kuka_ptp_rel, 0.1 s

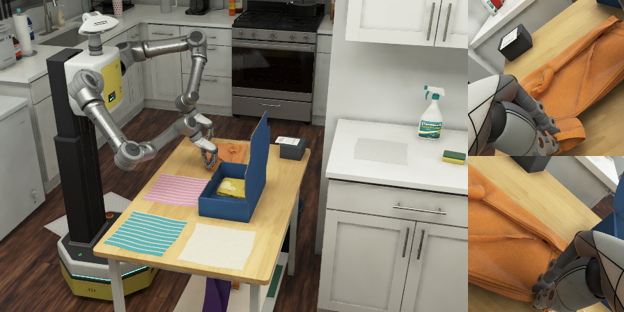R joints 42 34 -61 108 21 -83 70, 623 -91 31, -6 -1 -100, 100 5 -6, 0, tips 17 41 136, 25 54 136, 7 54 137, -11 52 131. L joints 96 42 -117 115 -140 60 -60, 549 125 50, 0 -1 -100, -100 -5 0, 0, tips 17 -40 135, 26 -54 135, 7 -54 136, -11 -51 131. Torso joints 741. Base. Camera 1223 -2333 1245, -19 87 -45, 98 21 0

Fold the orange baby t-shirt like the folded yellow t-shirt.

R: PTP_REL {A1 0.18, A2 0.04, A3 0.44, A4 -0.17, A5 1.09, A6 0.07, A7 -0.29}
L: PTP_REL {A1 0.38, A2 0.26, A3 -0.08, A4 -0.34, A5 1.01, A6 -0.88, A7 -0.77}
